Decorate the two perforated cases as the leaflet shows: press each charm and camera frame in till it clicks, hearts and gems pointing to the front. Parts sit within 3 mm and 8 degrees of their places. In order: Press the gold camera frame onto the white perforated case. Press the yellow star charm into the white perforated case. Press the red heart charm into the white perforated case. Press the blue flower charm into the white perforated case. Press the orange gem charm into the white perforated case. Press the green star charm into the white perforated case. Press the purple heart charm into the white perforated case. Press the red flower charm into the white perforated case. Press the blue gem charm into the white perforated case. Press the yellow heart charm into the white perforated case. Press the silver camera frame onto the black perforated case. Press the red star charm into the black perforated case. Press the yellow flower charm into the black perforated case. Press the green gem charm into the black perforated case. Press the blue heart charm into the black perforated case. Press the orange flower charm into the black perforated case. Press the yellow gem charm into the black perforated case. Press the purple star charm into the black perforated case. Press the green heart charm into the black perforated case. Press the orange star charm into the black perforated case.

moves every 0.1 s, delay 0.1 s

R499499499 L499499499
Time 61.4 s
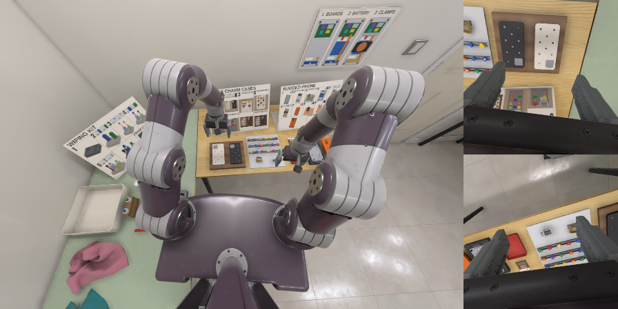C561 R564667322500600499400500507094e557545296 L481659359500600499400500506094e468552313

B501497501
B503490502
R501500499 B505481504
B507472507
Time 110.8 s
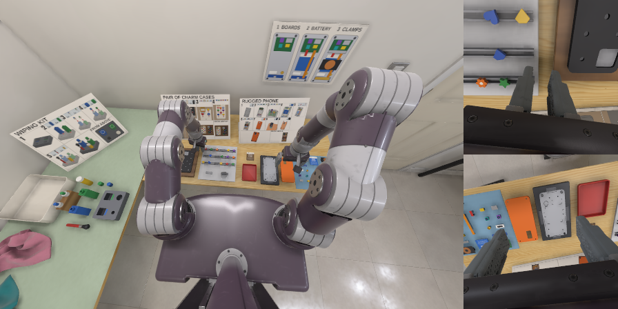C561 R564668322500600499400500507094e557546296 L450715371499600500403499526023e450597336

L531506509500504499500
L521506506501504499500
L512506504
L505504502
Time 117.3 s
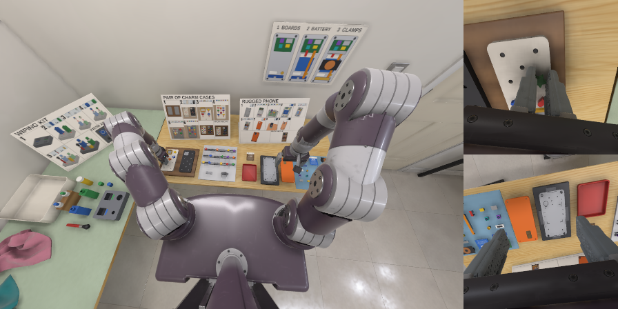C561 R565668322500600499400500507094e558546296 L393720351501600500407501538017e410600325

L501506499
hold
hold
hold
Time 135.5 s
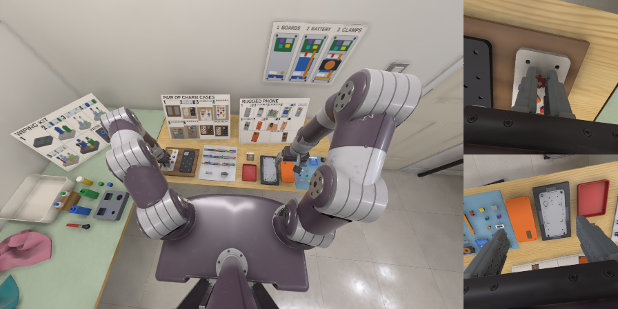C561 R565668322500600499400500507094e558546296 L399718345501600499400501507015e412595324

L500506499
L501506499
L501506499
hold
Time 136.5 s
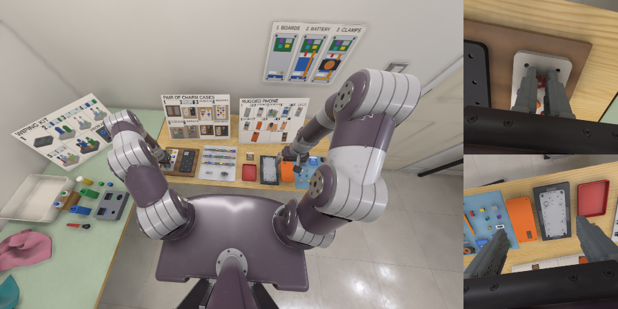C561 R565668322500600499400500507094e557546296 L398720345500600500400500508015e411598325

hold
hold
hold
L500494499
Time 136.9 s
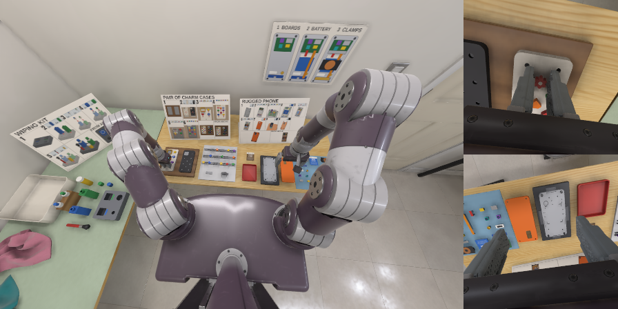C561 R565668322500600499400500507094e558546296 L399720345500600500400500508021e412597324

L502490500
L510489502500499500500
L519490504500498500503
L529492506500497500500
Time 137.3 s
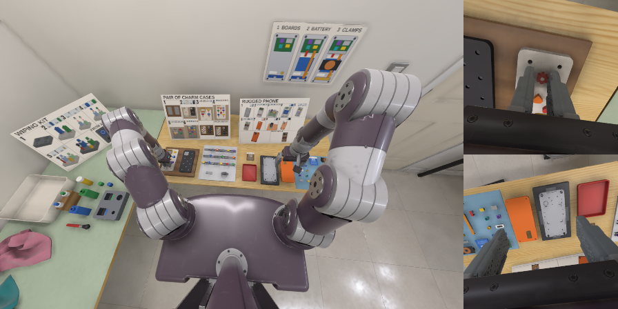C561 R565668322500600499400500507094e558546296 L400717346500600500400500508021e414594325

L537493509500497500500
L544495511500498500500
L548497513500498500500
L551498513500497499500
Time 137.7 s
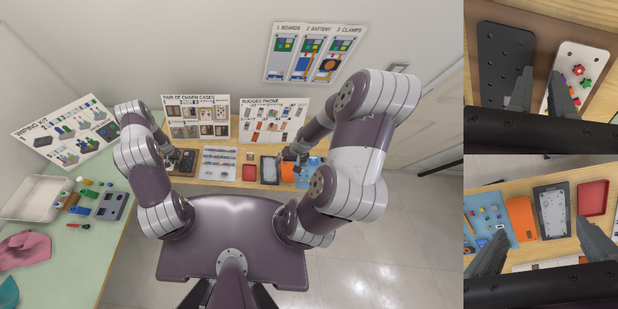C561 R565668322500600499400500507094e558546296 L415714350500600500400500504024e424591329

L551499513
L551500513500498499500
L550502512501497499500
L549503512501497499500
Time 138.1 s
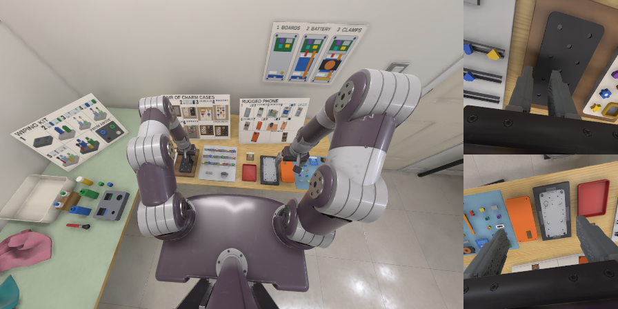C561 R565668322500600499400500507094e557546296 L437714355500600499400500500024e441591334

L547505512500498500500
L540506510500498500500
L531507508501498499500
L520507505501498499500
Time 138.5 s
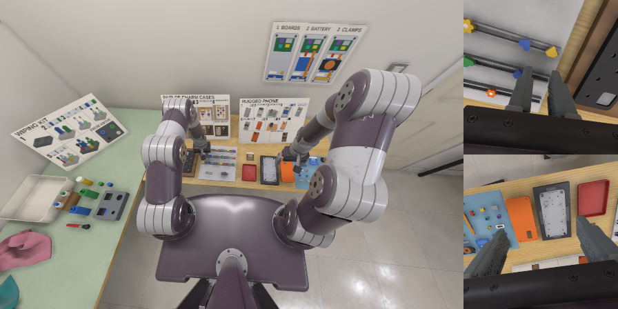C561 R564668322500600499400500507094e557546296 L457717361499600499400499496024e456594335

L512506502500498499500
L506504501
hold
hold
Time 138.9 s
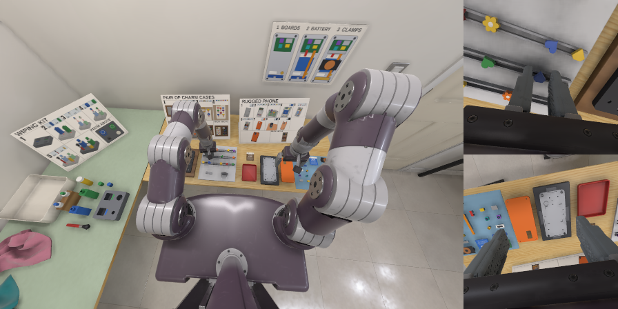C561 R564668322500600499400500507094e557546295 L463720362499600499400499493024e461598336

hold
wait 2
L499500500
hold
L499499499
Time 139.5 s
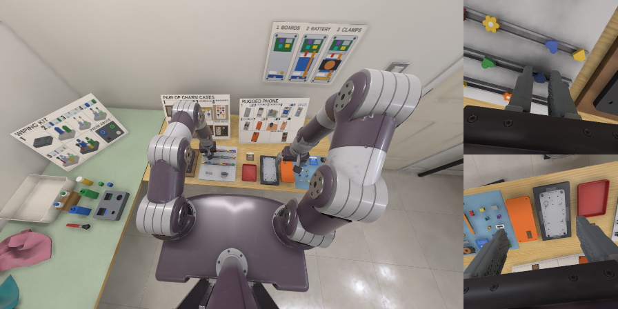C561 R564668322500600499400500507094e557546296 L463720363500600500400500493024e460598336

hold
hold
hold
L500504499
L500508499
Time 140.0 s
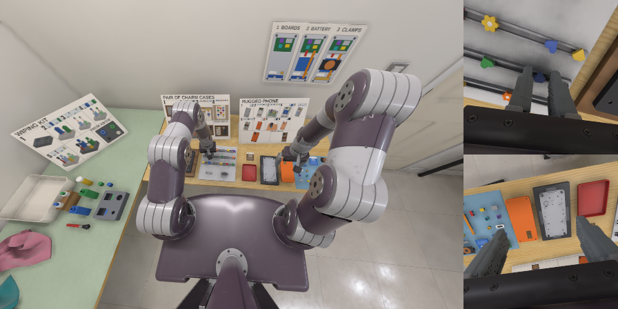C561 R564668322500600499400500507094e557546296 L463720363500600500400500493024e460598336

L500507500501499500500
L500504500
hold
hold
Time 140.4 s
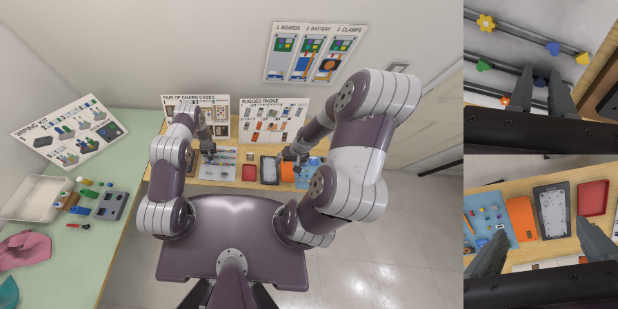C561 R564668322500600499400500507094e557546295 L463723363500600500400500492024e461601336

L500499499500500500476
hold
hold
hold
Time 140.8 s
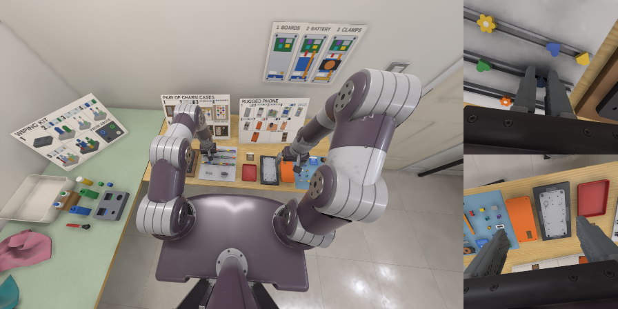C561 R564668322500600499400500507094e557546296 L463723363500600500400500492017e461601336

L499499499
L499494499
L498489498
L492487496500501500500
L483488494500502500500
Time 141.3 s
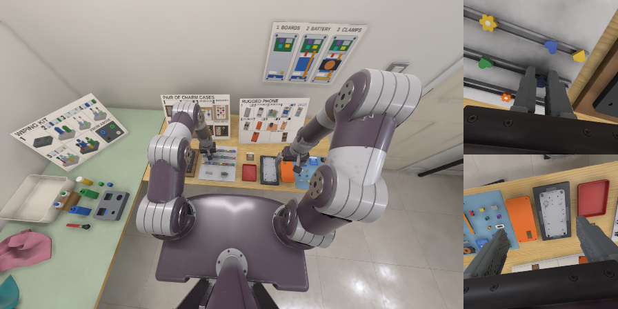C561 R564668322500600499400500507094e557546295 L462720362500600500400500493017e460599336

L473490490499503500500
L465491488
L459493487500502500500
L455494485500502500500
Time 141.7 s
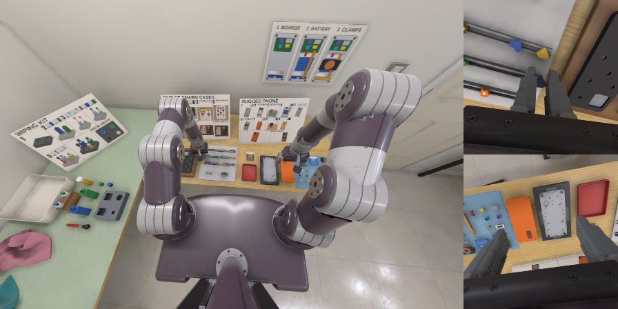C561 R564668322500600499400500507094e557546296 L450716358500600500400500496017e452593335

L454495484500502501500
L453497484499502501500
L453498485499503501500
L454499485
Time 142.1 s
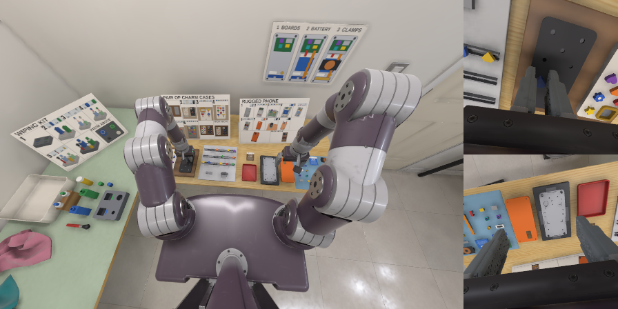C561 R565668322500600499400500507094e557546296 L430714352501600500400501500017e437590332

L454500484500502501500
L454500484500502500500
L455501484500502500500
L457503485500503501500
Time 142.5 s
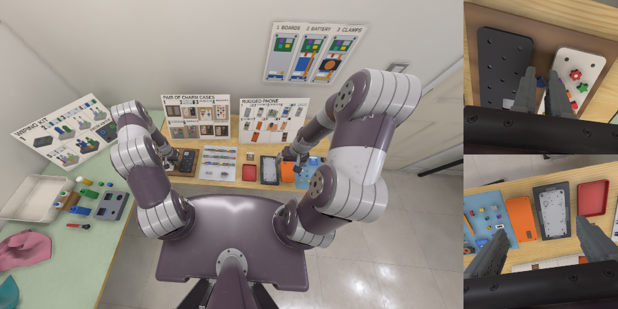C561 R565668322500600499400500507094e558546296 L410714346501600500400501503017e421591327

L464503487
L471503490499502501500
L480504493499502501500
L488504496
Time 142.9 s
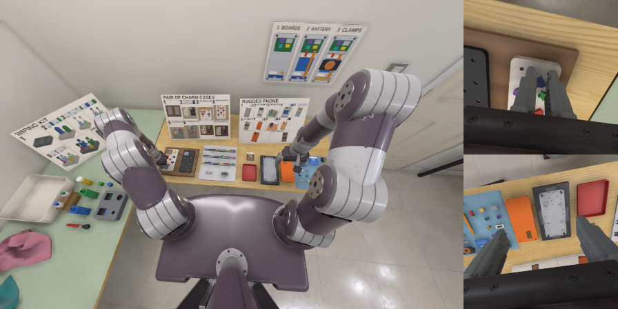C561 R565668322500600499400500507094e558546296 L395716341501600499400501507017e410593322

L495502497500501501500
L499500499
hold
hold
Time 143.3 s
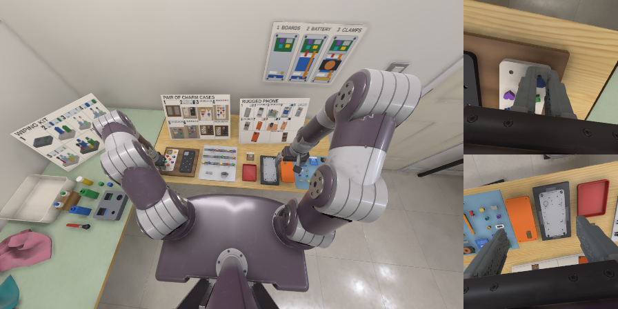C561 R565668322500600499400500507094e558546296 L393717340500600499400500508017e408595321

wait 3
L501499499
hold
hold
L501502499500499500500
L501505499
L501506500
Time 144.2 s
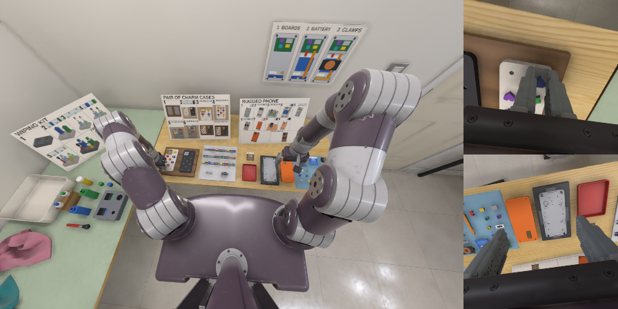C561 R565668322500600499400500507094e558546296 L393718340500600499400500507017e408595321

L501506499
L501505499
L501506499
hold
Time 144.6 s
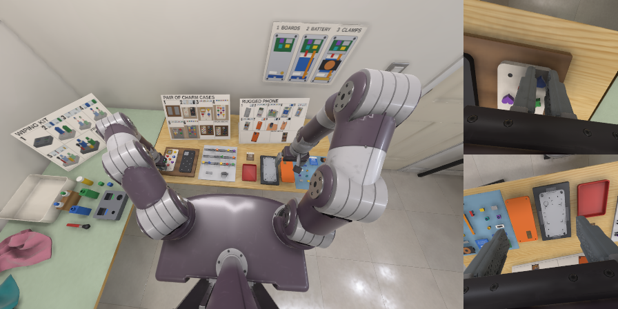C561 R565668322500600499400500507094e557546296 L393720341500600500400500507017e408598322

L501506499
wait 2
L501502499
L501500499500500499510
L501499499500500499506
hold
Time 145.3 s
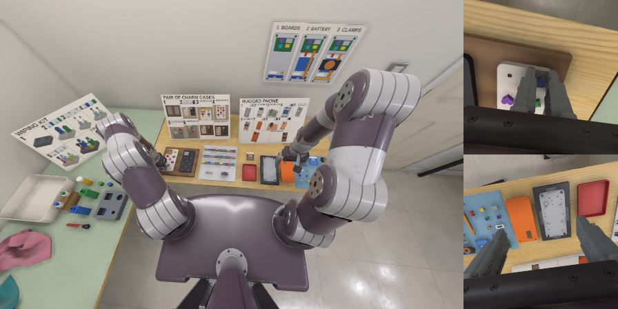C561 R565668322500600499400500507094e558546296 L393720341500600500400500507022e408598321

hold
L501498498
L501494499
L502490500500499500500
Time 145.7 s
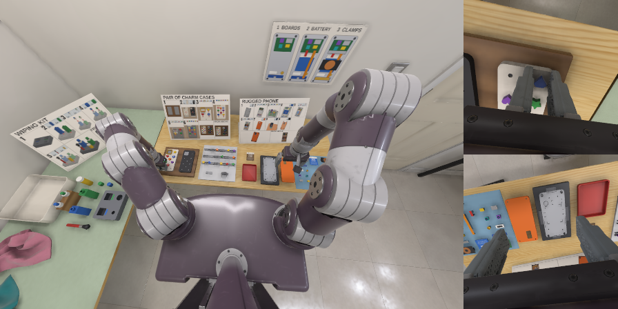C561 R565668322500600499400500507094e558546296 L393720340501600499400501507023e408598321

L510489502500497500500
L520492505500494500500
L530493509500493500500
L538494511500493500500
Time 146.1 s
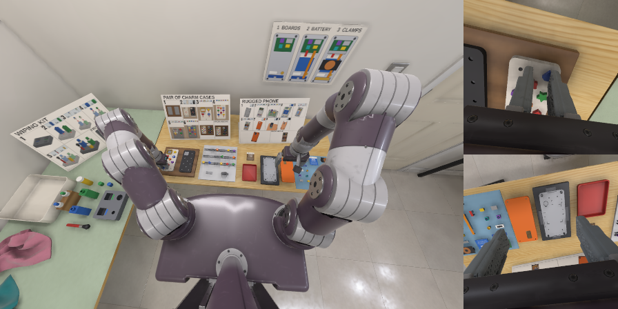C561 R565668322500600499400500507094e558546296 L398717342501600500400501502023e411594322

L545495514500493500500
L550496515500493500500
L551496516501493500500
L552497516501492499500
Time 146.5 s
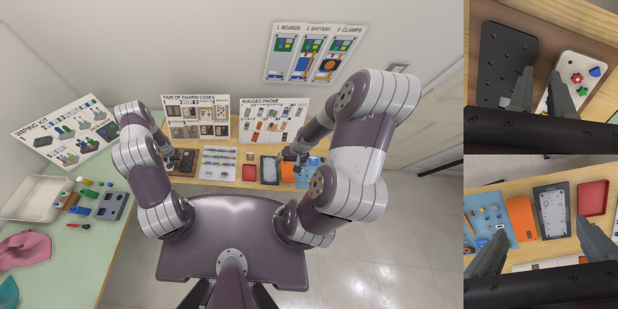C561 R565668322500600499400500507094e557546296 L416715348500600499400500491023e425591328

L552498516500492499500
L552499516500493499500
L552500516501493499500
L552500516501493499500
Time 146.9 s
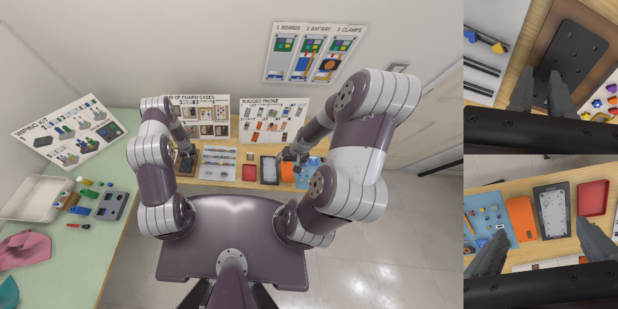C561 R565668322500600499400500507094e557546296 L438714355499600499402499480023e442591333

L552500516500493499500
L552501516500493499500
L552502515501493499500
L551502515501493499500
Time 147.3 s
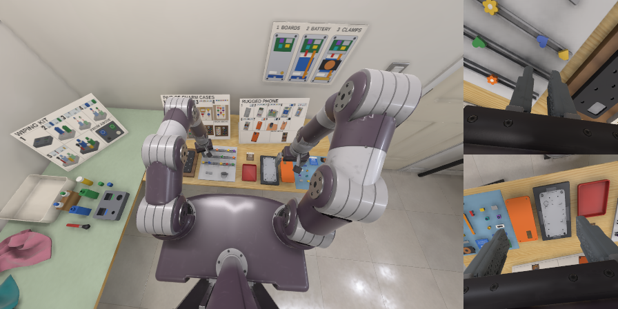C561 R564668322500600499400500507094e557546296 L461715362499600499405499469023e459593335

L550503516501493498500
L547505515500493498500
L540505512500493499500
L532505510501493499500
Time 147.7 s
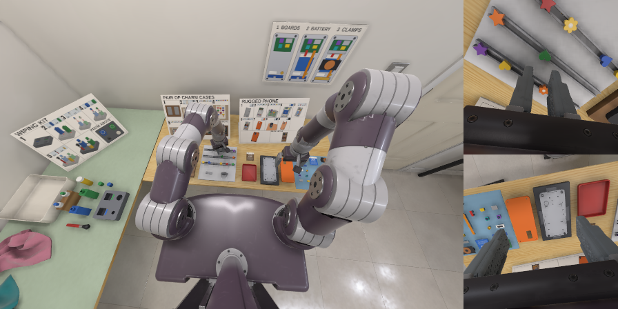C561 R564668322500600499400500507094e557546296 L482717369500600500409499459023e473600334

L522505507501494499500
L513505504501495499500
L506503502
L501502500
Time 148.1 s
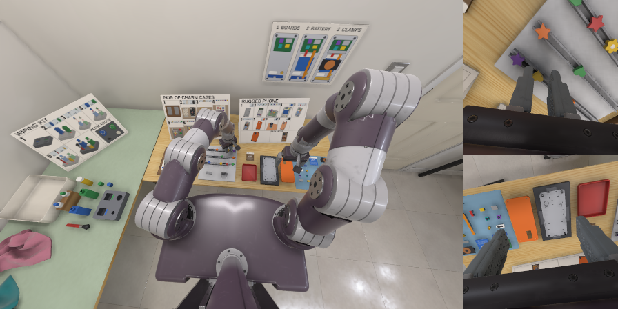C561 R564668321500600499400500507094e557546295 L492719373500600500413500451023e479605334

hold
hold
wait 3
L499499499
hold
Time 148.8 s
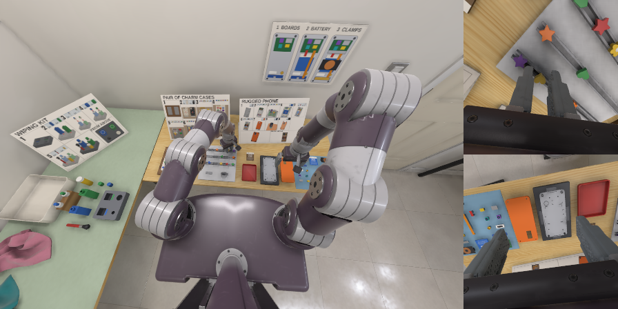C561 R564668322500600499400500507094e557546295 L493720373500600501413501450023e479606334

hold
L498503500499500500500
L498507500
L499507499
L500504500
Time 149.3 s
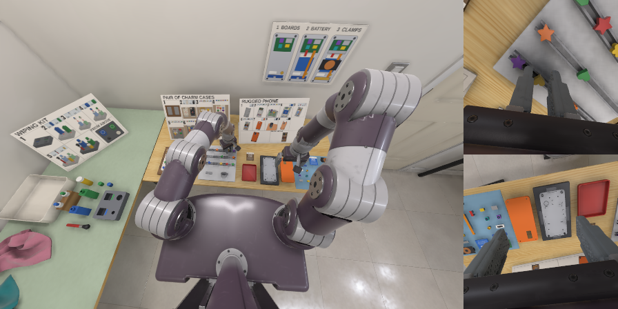C561 R564668322500600499400500507094e557546295 L492722373500600499413500450023e478608334

hold
hold
L499499499500500500477
hold
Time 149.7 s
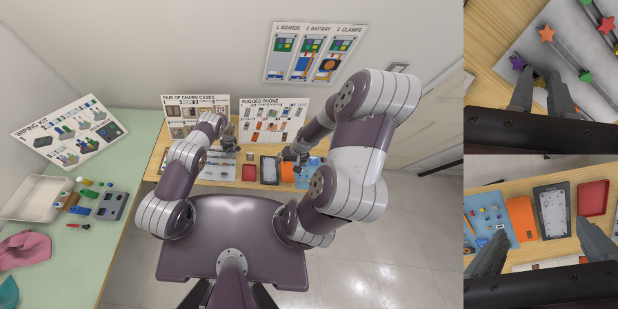C561 R564668322500600499400500507094e557546295 L493723373500600499413500450023e479610334

hold
hold
L500498499
L500494499
L498489498
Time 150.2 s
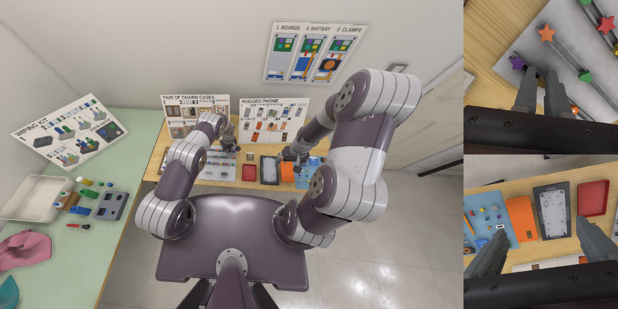C561 R564668321500600499400500507094e557546295 L493723373500600499413500450016e479610334

L490487495500503500500
L480488492500507500500
L469490488500508500500
L460492485500508501500
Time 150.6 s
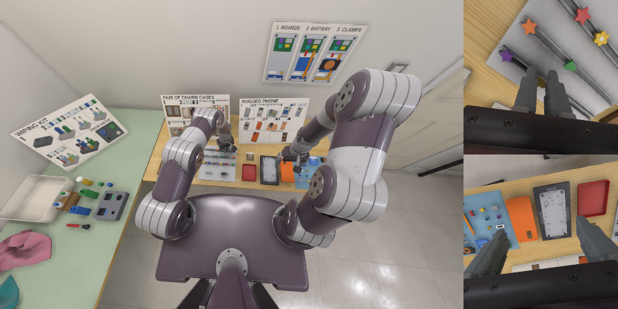C561 R564668321500600499400500507094e557546296 L487718371501600500410500456016e476603334

L453493482500508501500
L449494481499508501500
L449496480499508501500
L448497480500508500500
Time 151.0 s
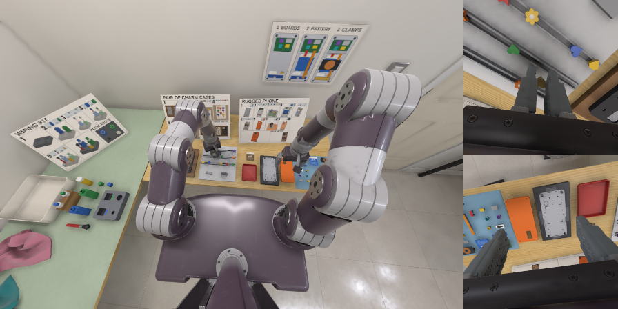C561 R564668322500600499400500507094e557546296 L467715363500600500405500468016e464595335

L448498480500508500500
L448498479499508501500
L448499480499508501500
L448500480500508501500
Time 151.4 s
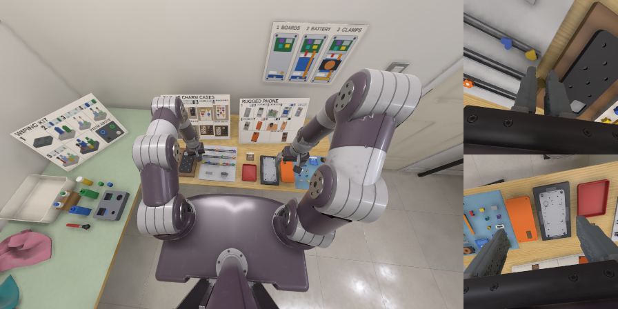C561 R565668322500600499400500507094e557546296 L444714355501600499402501480016e448591333

L448500480500508501500
L449501479499508501500
L449501480499508501500
L452502482500508501500
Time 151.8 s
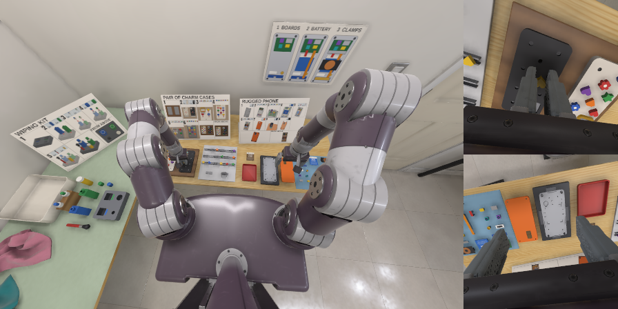C561 R565668322500600499400500507094e557546296 L422715346501600499400501492016e430590329

L459503485500508501500
L467504487500508501500
L477504490500507501500
L486503494500505501500
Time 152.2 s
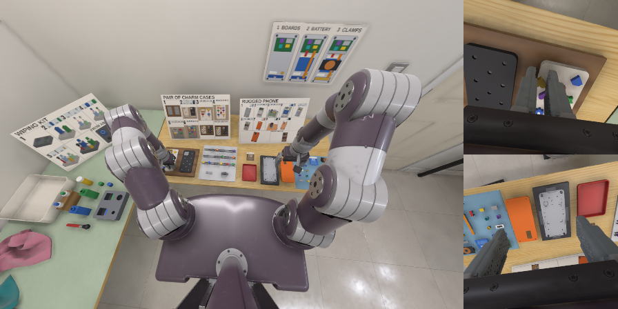C561 R565668322500600499400500507094e558546296 L406716340501600499400501504016e417592324

L493502497
L498501499
hold
hold
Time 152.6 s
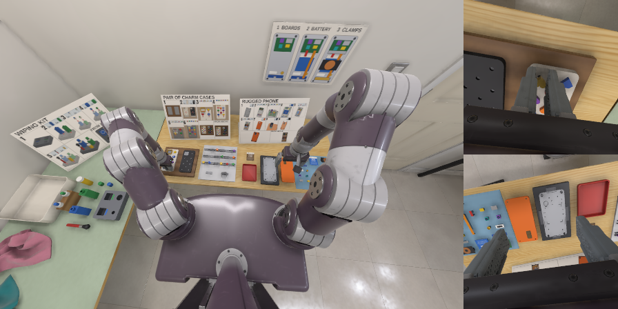C561 R565668322500600499400500507094e558546296 L403717339500600499400500507016e414593323

hold
hold
hold
L502499499
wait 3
L500502499
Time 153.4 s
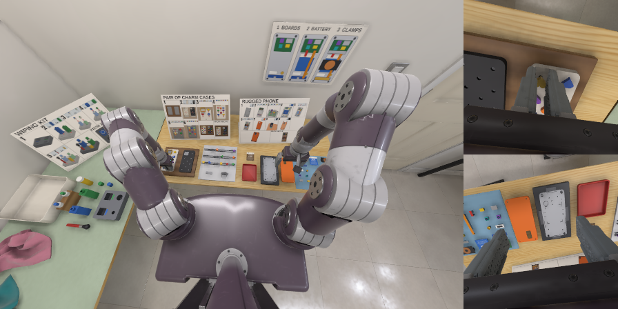C561 R565668322500600499400500507094e558546296 L404717339500600499400500507016e414593323

L500505499
L500506500
L500506500
L501506499
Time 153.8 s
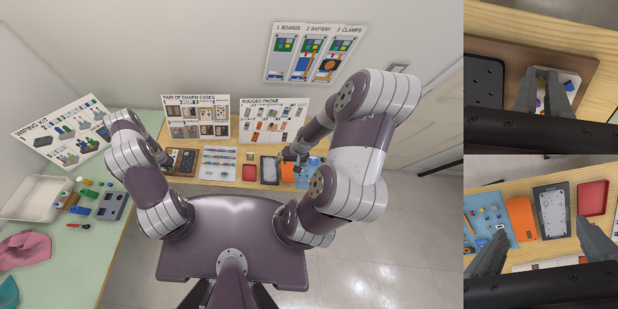C561 R565668322500600499400500507094e558546296 L403720340500600499400500507016e414595323

L501506499
hold
L501506499
hold
